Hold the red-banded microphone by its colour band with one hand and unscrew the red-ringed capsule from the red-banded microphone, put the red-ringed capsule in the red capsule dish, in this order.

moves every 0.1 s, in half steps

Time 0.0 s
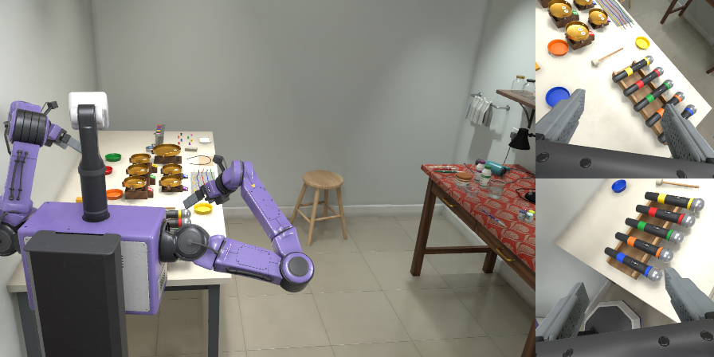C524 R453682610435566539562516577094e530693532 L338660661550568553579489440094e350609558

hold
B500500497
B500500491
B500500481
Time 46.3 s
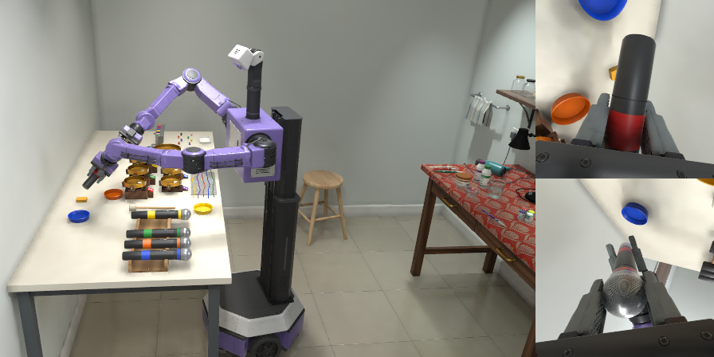C524 R344700756456548424581558490047e412638860 L326722735443575533422438506038e439679694

R503500501564428611500
R503500501564428611500
R503500501564428611500
R503500501566428610500e490528521
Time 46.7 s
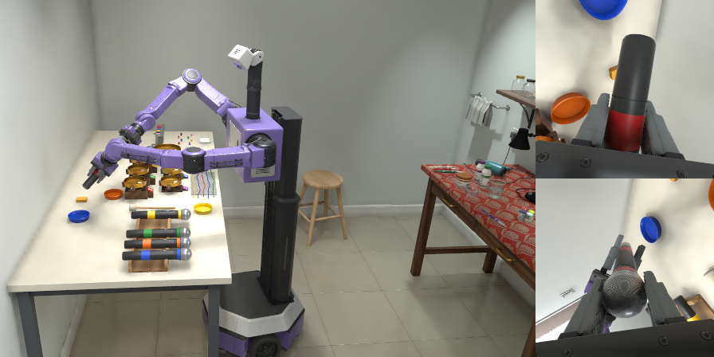C524 R344700756456547424537587533047e412638860 L326722735443575533422438505038e439679694

R503500501566428610500
R503502501566430610500
R501502502565430613500e489534519 L500498500497500502500
R501502502565430613500
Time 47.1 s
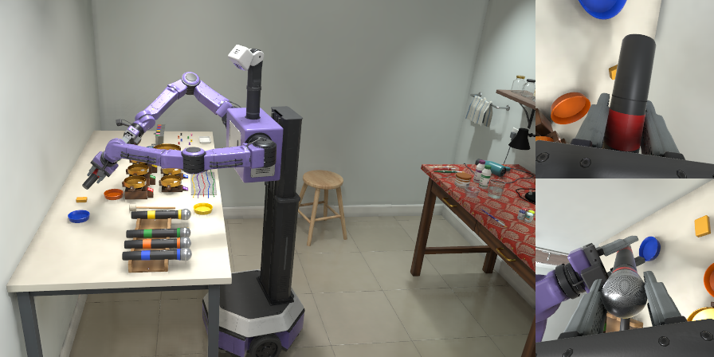C524 R344700756457547423460566563047e410643864 L326722735443575534422438506038e439679694

R500500500567430612500e495520511
R500498500567430612500
R500498500565430613500
R500498500565428613500
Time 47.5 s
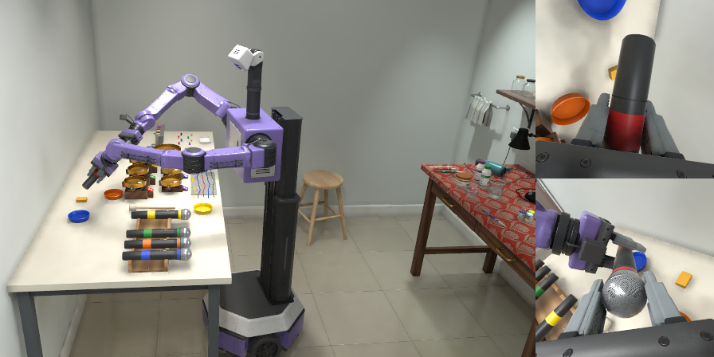C524 R344701756457548424415506552047e409647866 L326722735442575533422437506038e439679694

R500498500565428613500
R500498500565428613500
R502498499563428614500e499498498 L503498501
R502500499563428614500
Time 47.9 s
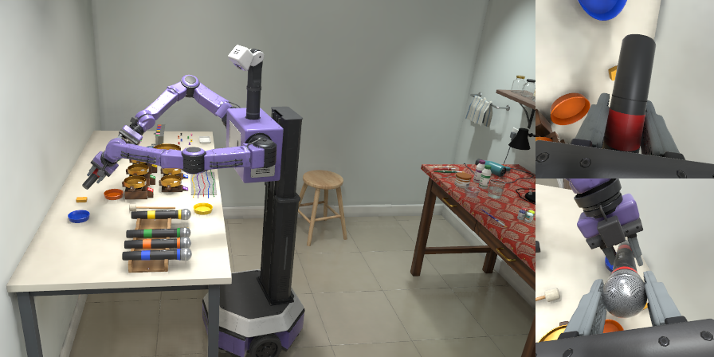C524 R344700756457548424419442509047e409648866 L326722735442575533422438506038e439679694

R502500499563428614500
R503500498565428613500
R503500498565428613500
R503500498565428613500 L501498502498502501500
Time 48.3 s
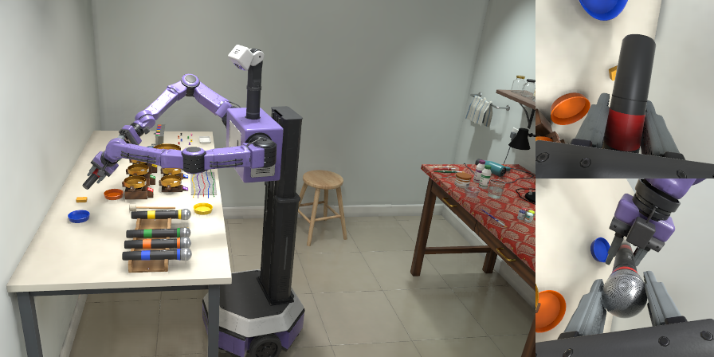C524 R344700756456548424471412461047e409646866 L326722735443575533422438505038e439679694

R503500498565428613500
R503500498565428613500e499506503
R503500498567428612500
R503500498567428612500
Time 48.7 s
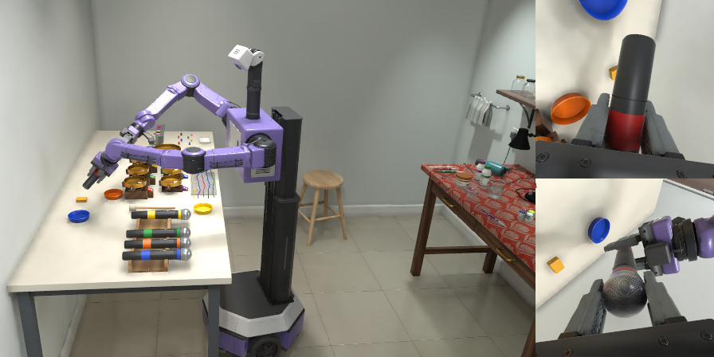C524 R344700756457548424541435436047e409647866 L326722735443575533422438506038e439679694

R502500499565430613500
R502500499565428613500
R502500499562432608500
R502500499546450580500
